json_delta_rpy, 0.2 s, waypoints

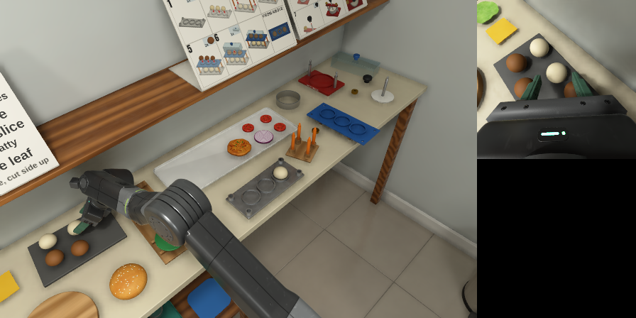R 710 512 60, 18 69 -71, 97 -26 0, 62. Base. Camera -69 207 935, 69 -19 -70, -32 -95 -5

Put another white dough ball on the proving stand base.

{"arm": {"position": {"x": 4.3, "y": 13.6, "z": -14.5}, "rotation": {"roll": 0.5, "pitch": -0.1, "yaw": 0.0}}}
